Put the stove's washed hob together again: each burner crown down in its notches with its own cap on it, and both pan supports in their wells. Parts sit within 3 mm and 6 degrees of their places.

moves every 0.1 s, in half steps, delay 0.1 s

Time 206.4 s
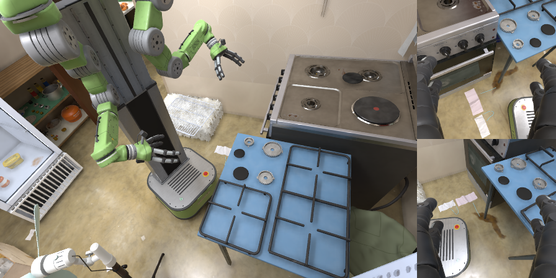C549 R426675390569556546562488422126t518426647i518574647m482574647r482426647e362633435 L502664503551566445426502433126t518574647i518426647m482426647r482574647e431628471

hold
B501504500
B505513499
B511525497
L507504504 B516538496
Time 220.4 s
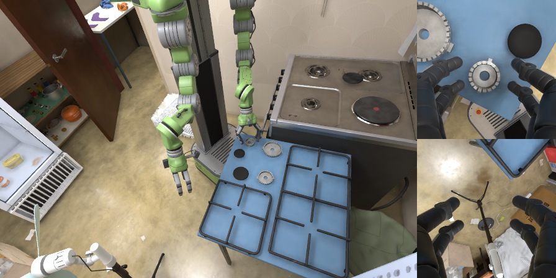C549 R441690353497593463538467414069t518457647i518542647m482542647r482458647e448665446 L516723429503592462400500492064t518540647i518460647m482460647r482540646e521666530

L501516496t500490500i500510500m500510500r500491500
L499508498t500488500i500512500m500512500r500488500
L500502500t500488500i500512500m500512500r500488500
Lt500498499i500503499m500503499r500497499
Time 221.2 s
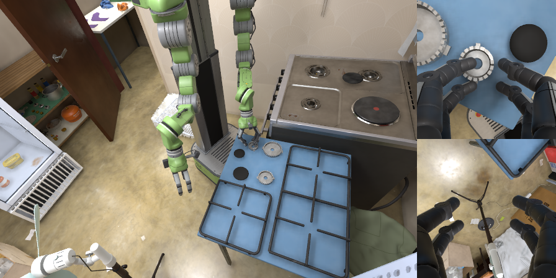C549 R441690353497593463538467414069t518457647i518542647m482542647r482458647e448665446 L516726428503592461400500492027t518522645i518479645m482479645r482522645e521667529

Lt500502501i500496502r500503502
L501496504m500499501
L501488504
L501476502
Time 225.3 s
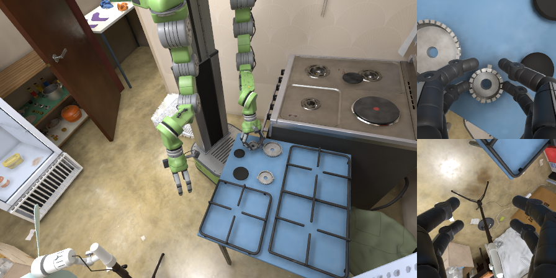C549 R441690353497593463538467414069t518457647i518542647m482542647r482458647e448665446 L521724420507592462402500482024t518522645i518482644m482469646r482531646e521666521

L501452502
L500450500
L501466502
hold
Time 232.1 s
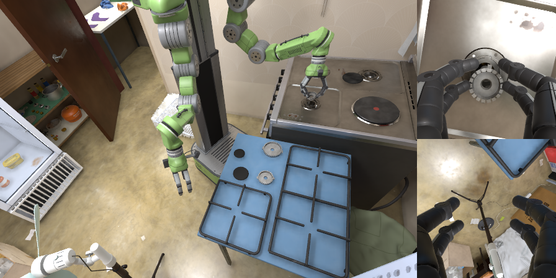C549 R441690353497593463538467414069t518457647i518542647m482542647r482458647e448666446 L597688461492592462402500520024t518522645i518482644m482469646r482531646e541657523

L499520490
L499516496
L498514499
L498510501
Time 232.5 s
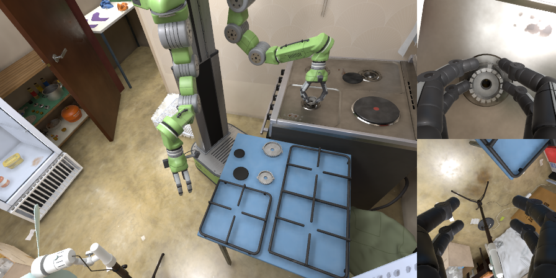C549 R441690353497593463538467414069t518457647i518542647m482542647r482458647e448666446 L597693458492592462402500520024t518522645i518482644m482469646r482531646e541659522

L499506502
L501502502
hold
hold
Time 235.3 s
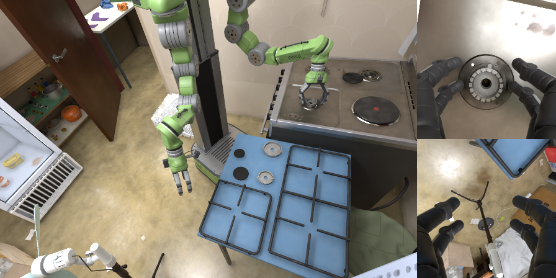C549 R441690353497593463538467414069t518457647i518542647m482542647r482458647e448666446 L597695458492592462402500520065t518541646i518459647m482459646r482541646e540659523

L494460493502506493500t500503500i500497500m500498500r500503500
L484454480504514486500t500508500i500491500m500492500r500508500
L472464466505522482500t500513500i500486500m500487500r500513500
L459472451505528480500t500516500i500484500m500484500r500516500
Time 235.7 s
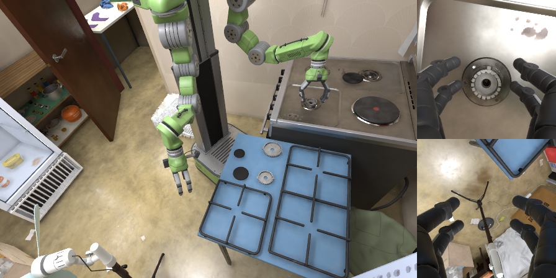C549 R441690353497593463538467414069t518457647i518542647m482542647r482458647e448666446 L596689456495593463403505525072t518544646i518456647m482456647r482544647e540657521

L448480440505532482500
Re500498500 L434486429502534487500e493502469
L424490424500534494500e494498464
L420496425500534500500e496494464
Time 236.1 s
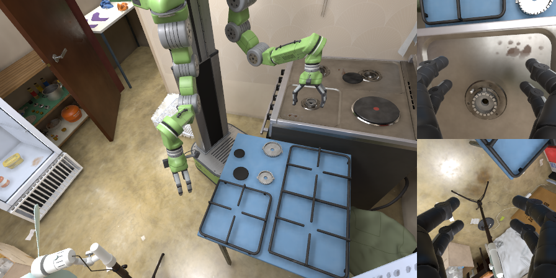C549 R441690353497593463538467414069t518457647i518542647m482542647r482458647e448665446 L585684444499595467412515546103t518560646i518441647m482441647r482559647e539657516

L417500428500532506500e495490462
L412512434499530511500e496494464
Re499498498 L412522440500528515500e496498466
L417542449501526516500
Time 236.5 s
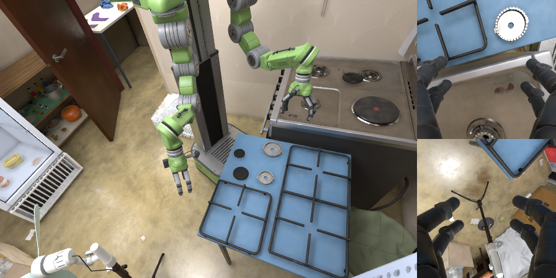C549 R441690353497593463538467414069t518457647i518542647m482542647r482458647e448665446 L568685429490595469425513564103t518560646i518441647m482441647r482560647e538655509

L423560457501522516500
L435574471502518514500
L446578480501512512500
L461574488500508508500
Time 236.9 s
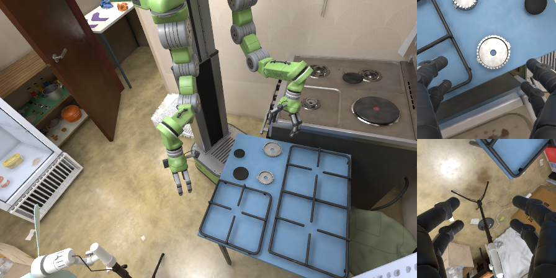C549 R441690353497593463538467414069t518457647i518542647m482542647r482458647e448665446 L552696419476593474435504576103t518560646i518441647m482441647r482560647e536657504

L473566493500506506500
L485554498499504504500
L489540499499502502500
L494522500499502502500
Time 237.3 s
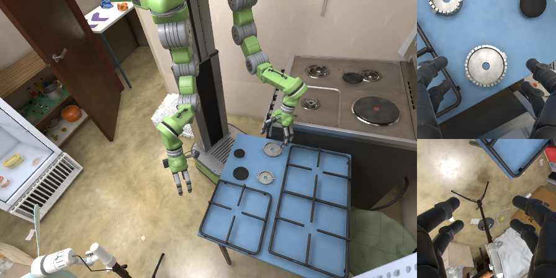C549 R441690353497593463538467414069t518457647i518542647m482542647r482458647e448665446 L545710417470592477439500579104t518560646i518441647m482441647r482560647e535660503

hold
hold
hold
hold
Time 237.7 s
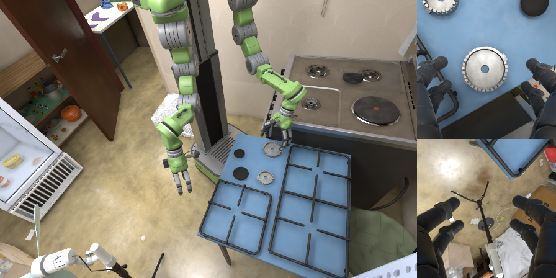C549 R441690353497593463538467414069t518457647i518542647m482542647r482458647e448665446 L544713417469592477440500580104t518560646i518441647m482441647r482560647e535660503

L495520497499498498500
L489542491
L487548489500498500500
L489538491
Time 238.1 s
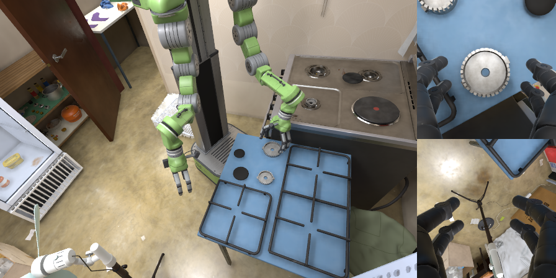C549 R441690353497593463538467414069t518457647i518542647m482542647r482458647e448665446 L543718415469592476439500579104t518560646i518441647m482441647r482560647e534661502

L490530495
L491528496t500495500i500502500m500503500r500497500
L493518498t500490500i500507500m500509500r500491500
L496510499t500487500i500511500m500512500r500488500
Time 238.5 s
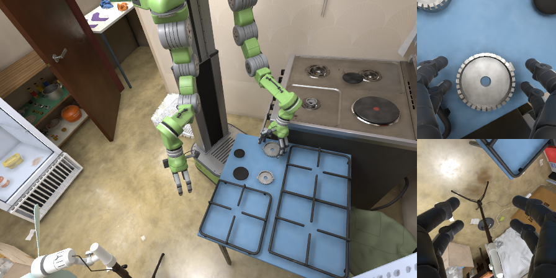C549 R441690353497593463538467414069t518457647i518542647m482542647r482458647e448665446 L541725413469592476439500579100t518557646i518442647m482442647r482558647e534662501

Li500511500m500512500r500488500
Li500510500m500499500r500499500
Lt500497500i500504499m500499500r500501500
Lt500499500i500500499m500502500r500498500
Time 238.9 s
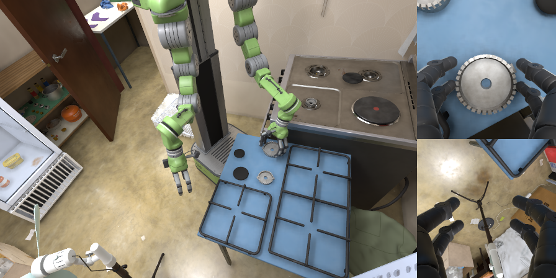C549 R441690353497593463538467414069t518457647i518542647m482542647r482458647e448665446 L540726413469592476439500579076t518546646i518454647m482447646r482552646e534662501

Lt500504501i500504500m500508501r500492501
Lt500501501i500510500m500514501r500486501
Lt500497500i500513499m500517500r500483500
L501498502t500495500
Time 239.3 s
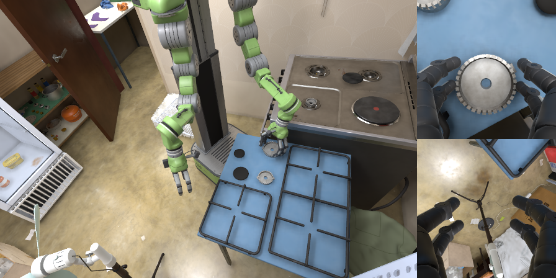C549 R441690353497593463538467414069t518457647i518542647m482542647r482458647e448665446 L541726413469592476439500579071t518547647i518461646m482448647r482551647e534662501

L501490502i500505500
L501478502
L501466502
L499458502
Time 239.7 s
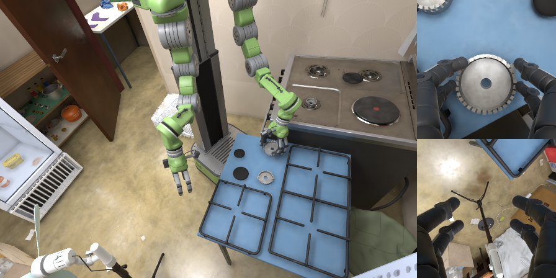C549 R441690353497593463538467414069t518457647i518542647m482542647r482458647e448665446 L541723413469592476439500579060t518543647i518468646m482448647r482551647e534662501

L501450502
L501448502
L501466502
hold
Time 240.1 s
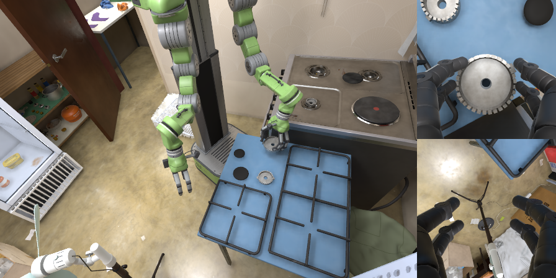C549 R441690353497593463538467414069t518457647i518542647m482542647r482458647e448665446 L541714413469592476439501579059t518543647i518468646m482448647r482551647e534660501

hold
L501498502
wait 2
L507474504500498500500
L514448506500496500500
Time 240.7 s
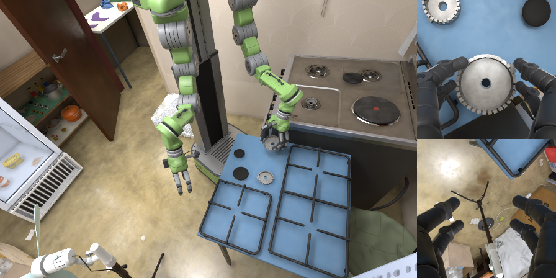C549 R441690353497593463538467414069t518457647i518542647m482542647r482458647e448665446 L541713413469592476439500579059t518543647i518468646m482448647r482551647e534660501

L524418510498494501500
L531406514500492500500e514480498
L547400518500486500500e520476496
L563408526500482500500e524476495
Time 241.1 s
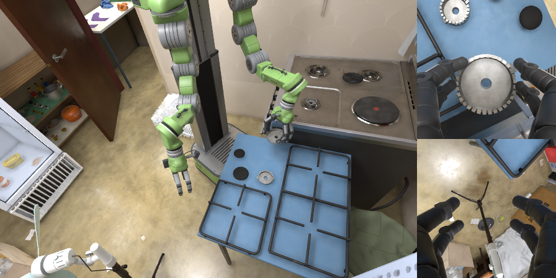C549 R441690353497593463538467414069t518457647i518542647m482542647r482458647e448665446 L545699415470592474435501576059t518543647i518468646m482448647r482551647e535657501

L581430537502476499500
L594452546502472501500
L601474554501468502500
L603486562500468500500
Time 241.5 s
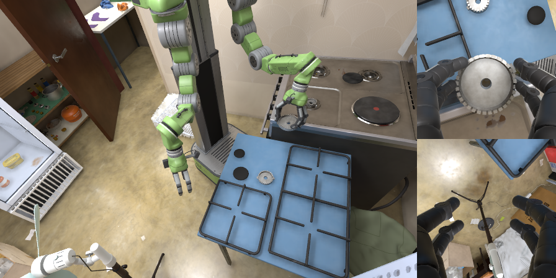C549 R441690353497593463538467414069t518457647i518542647m482542647r482458647e448664446 L560685421475592470424500565059t518543647i518468646m482448647r482551647e540653503

L601492569500466500500
L596492572502466499500
L591496578502466499500
L588496581501466498500e513506532
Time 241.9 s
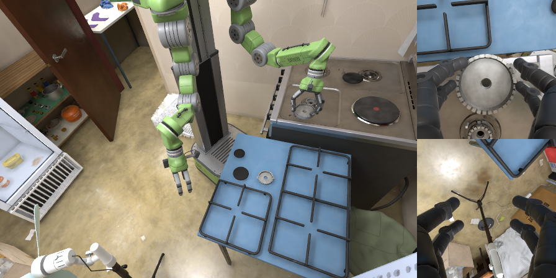C549 R441690353497593463538467414069t518457647i518542647m482542647r482458647e448664446 L579683432481592465412500548059t518543647i518468646m482448647r482551647e544652510

L583498587499466498500e510508535
L578498590500466500500e507506533
L573500596502466499500e506504534
L567500597502466499500e505506532
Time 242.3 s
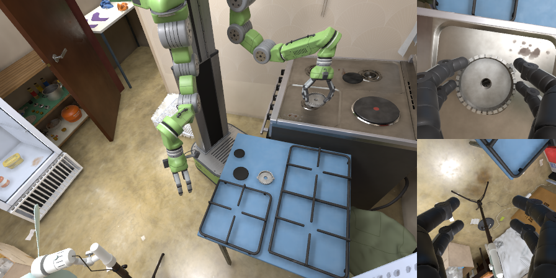C549 R441690353497593463538467414069t518457647i518542647m482542647r482458647e448665446 L599682451491592461403500523059t518543647i518468646m482448647r482551647e547653517

L562500601502466499500e501506533
L559498604500464500500e499504534
L552498608500464500500e495504533
L544498610502464499500e494506531
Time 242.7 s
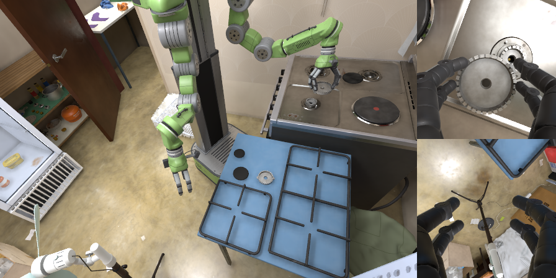C549 R441690353497593463538467414069t518457647i518542647m482542647r482458647e448665446 L613682471500592460400499498059t518543647i518468646m482448647r482551647e547654524

L538498612501464498500
L532500613502464499500
L525502616502464499500
L520504615502464499500
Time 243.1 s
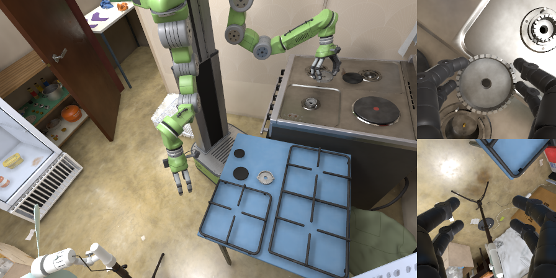C549 R441690353497593463538467414069t518457647i518542647m482542647r482458647e448665446 L621682490509592461403500476059t518543647i518468646m482448647r482551647e546655531

L512508607502468499500
L507510598502470499500
L501516583502474499500
L498518567500478500500
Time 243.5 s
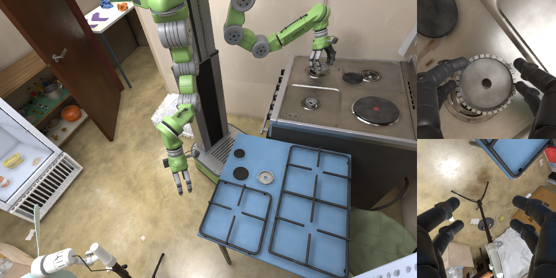C549 R441690353497593463538467414069t518457647i518542647m482542647r482458647e448665446 L625684515519592465413500451059t518543647i518468646m482448647r482551647e542656536

L497516549500484500500
L498510536502490499500
L497506520502494499500
hold
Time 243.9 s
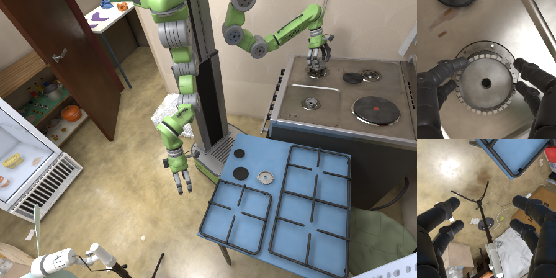C549 R441690353497593463538467414069t518457647i518542647m482542647r482458647e448665446 L625687526523592467419499442059t518543647i518468646m482448647r482551647e540658538

hold
hold
hold
hold
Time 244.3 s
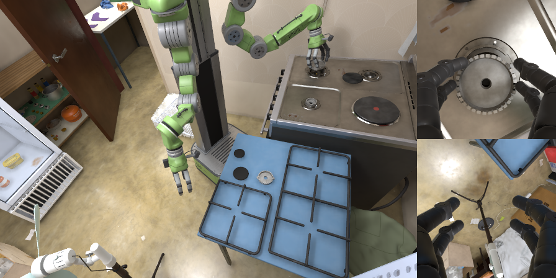C549 R441690353497593463538467414069t518457647i518542647m482542647r482458647e448665446 L625688527524592468420500440059t518543647i518468646m482448647r482551647e539658538

hold
L498498501
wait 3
L504508493
L510520485
L509524487
Re500498500 L504520493e504514499
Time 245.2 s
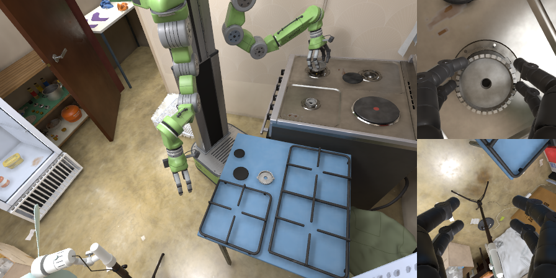C549 R441690353497593463538467414069t518457647i518542647m482542647r482458647e448665446 L626689525524592468420500440059t518543647i518468646m482448647r482551647e540658537

L501516498500500500500
L499514498
L500510500
L499506502
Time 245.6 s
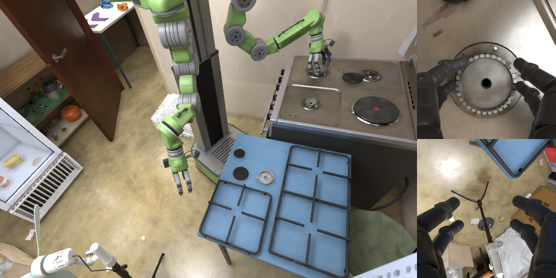C549 R441690353497593463538467414069t518457647i518542647m482542647r482458647e448664446 L627694524523592468420500440059t518543647i518468646m482448647r482551647e540661537

L499502502
hold
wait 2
Lt500502500i500498500m500514500r500486500
Lt500508500i500487501m500505501r500496501
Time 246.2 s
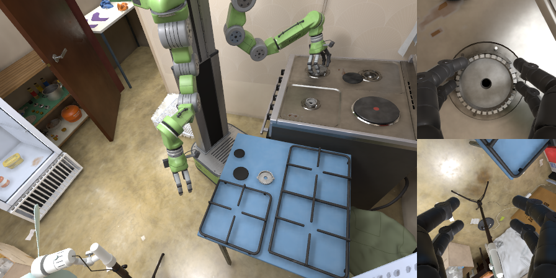C549 R441690353497593463538467414069t518457647i518542647m482542647r482458647e448664446 L627694524523592468420500440059t518543647i518468646m482448647r482551647e540661537

Lt500515500i500476501m500494501r500506501
Lt500515499i500475500m500491500r500509500
Lm500490499r500510499
Li500492499m500495499r500505499
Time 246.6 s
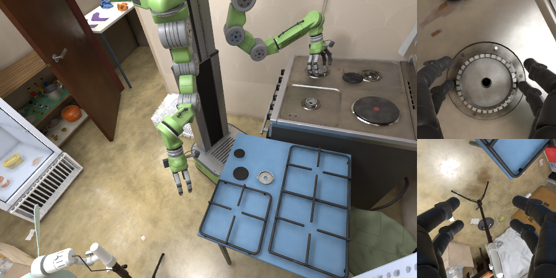C549 R441690353497593463538467414069t518457647i518542647m482542647r482458647e448664446 L627694524523592468420500440099t518559647i518444647m482442647r482558647e540661537

Lt500501500
hold
hold
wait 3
L502478501502498501500
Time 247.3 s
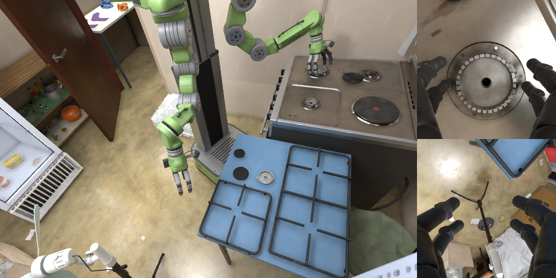C549 R441690353497593463538467414069t518457647i518542647m482542647r482458647e448664446 L627694524523592468420500440105t518561646i518439647m482439647r482561647e540661537

L509460504507494502500t500499500i500501500m500501500r500499500
L523458502512484505500
L537470498515476508500
L550476486515470510500
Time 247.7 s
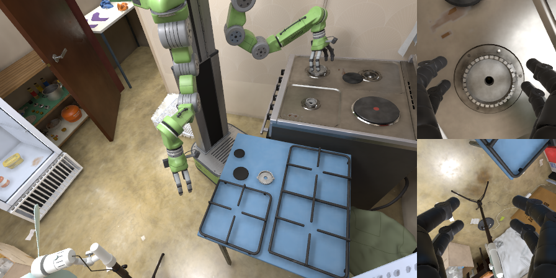C549 R441690353497593463538467414069t518457647i518542647m482542647r482458647e448664446 L628690525523593472422501438105t518560646i518440647m482439646r482560647e543658537

L559480475515468510500
L572486461514466513500
L579488448511466516500
L580492438509468516500
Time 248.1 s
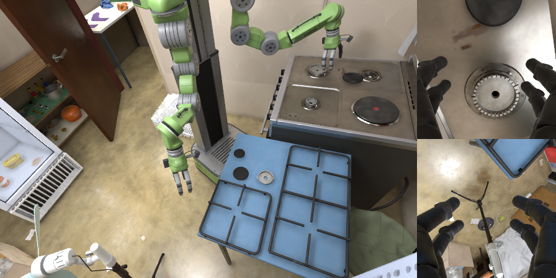C549 R441690353497593463538467414069t518457647i518542647m482542647r482458647e448664446 L641685520519598489439503421104t518560646i518440647m482440646r482560647e558651533

Re500498500 L575498435507472517500e600442457
L563502438505478517500
L549502444504482515500
L533500455505486511500
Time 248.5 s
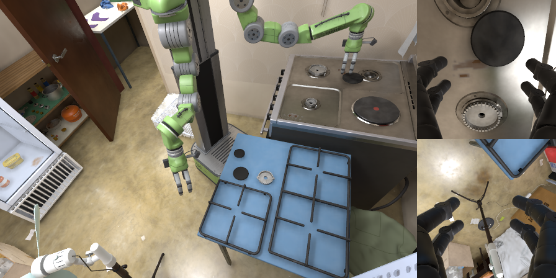C549 R441690353497593463538467414069t518457647i518542647m482542647r482458647e448664446 L656685507507600497456500410104t518560646i518440647m482440646r482560647e578638524

L522500467502490508500
L510500483
L501498496500498500500
hold
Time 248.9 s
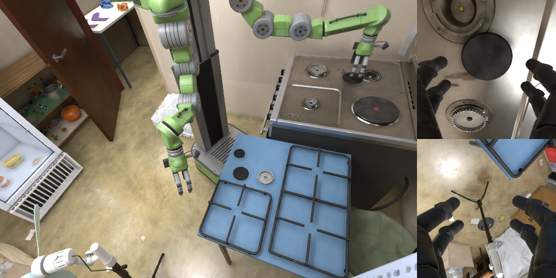C549 R441690353497593463538467414069t518457647i518542647m482542647r482458647e448664446 L662686500499600500462500407104t518560646i518440647m482440646r482560647e587629519

L498498501
L498504501
L498522501
L500542500
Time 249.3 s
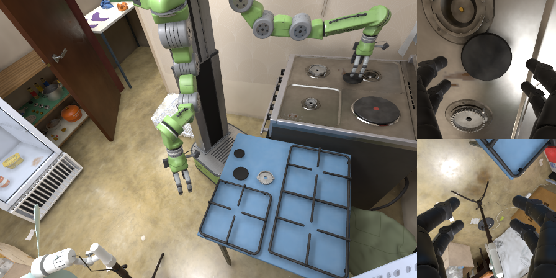C549 R441690353497593463538467414069t518457647i518542647m482542647r482458647e448664446 L662686500500600500463500407104t518560646i518440647m482440646r482560647e587629519

L500548500
L500540500499500498500
L498534501
L496530501
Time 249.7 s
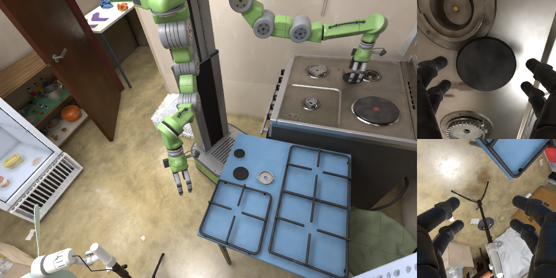C549 R441690353497593463538467414069t518457647i518542647m482542647r482458647e448664446 L662694500500600500463500407104t518560646i518440647m482440646r482560647e587632519

L498518501
L498510501
hold
hold
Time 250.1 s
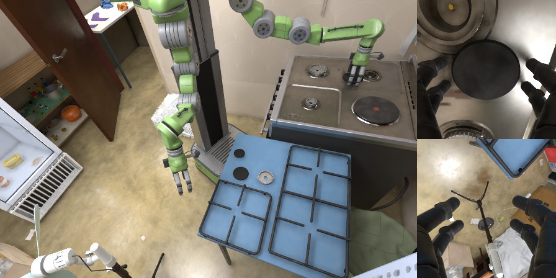C549 R441690353497593463538467414069t518457647i518542647m482542647r482458647e448664446 L662699500500600500463500407104t518560646i518440647m482440646r482560646e587634519

hold
Lt500495500i500506500m500506500r500494500
Lt500489500i500511500m500512500r500488500
Lt500489500i500512500m500513500r500487500
Lt500492500i500511500m500512500r500488500
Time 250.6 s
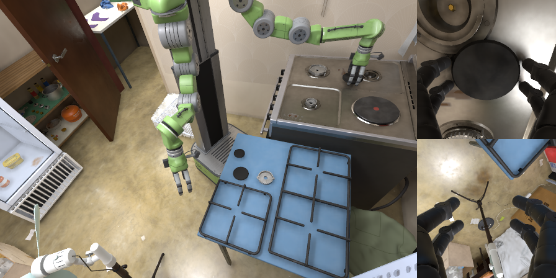C549 R441690353497593463538467414069t518457647i518542647m482542647r482458647e448664446 L662699500500600500463500407089t518552647i518447646m482446646r482554646e587634519

Lt500507500i500501500m500501500r500498500
Lt500503501i500506501m500506501r500494501
Lt500497501i500511501m500511501r500488501
Lt500491500i500516500m500516500r500483500
Lt500493500
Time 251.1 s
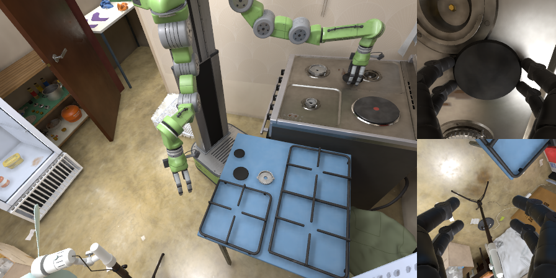C549 R441690353497593463538467414069t518457647i518542647m482542647r482458647e448664446 L662699500501600500463500407087t518553647i518450647m482450647r482552646e587634519

Lm500515500r500482500
L497498503
L497488503r500483500
L499474502
L498460501m500514500
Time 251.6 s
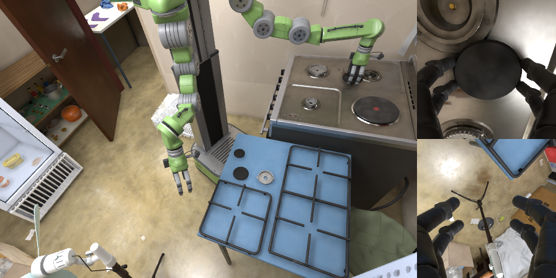C549 R441690353497593463538467414069t518457647i518542647m482542647r482458647e448664446 L662698500500600500463500407085t519553647i518451647m482451647r482552646e587634519

L496452501
L496446501
L498454501
L498476501
